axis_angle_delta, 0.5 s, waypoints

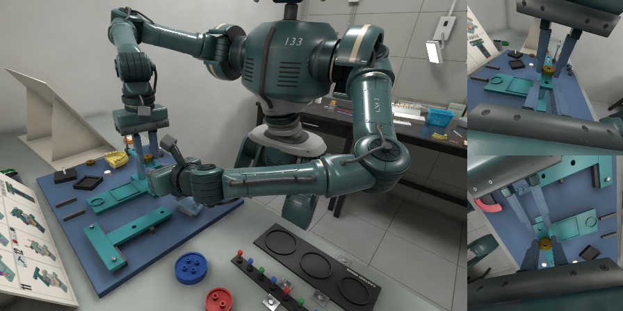R 461 -138 970, 0 0 -100, 97 -25 0, 24. L 465 -104 945, -13 -95 -27, -99 13 0, 22. Base. Camera 759 342 1249, -72 -52 -46, -60 80 3

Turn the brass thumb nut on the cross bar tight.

right position: 0.0 0.0 0.2; rotation: 0.00 0.01 1.00 0.1; gripper: 3.4
left position: 0.0 0.0 0.0; rotation: -0.83 -0.21 0.53 0.3; gripper: 0.0
base: 0.0 0.0 0.0
